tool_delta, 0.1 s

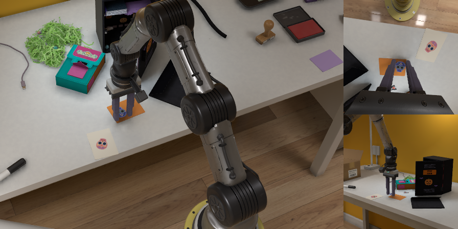R -33 1210 969, -1 100 0, -88 -1 -48, 28. Camera 1238, 6 78 63, 100 -8 0

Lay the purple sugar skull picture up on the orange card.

R489480505501500500497
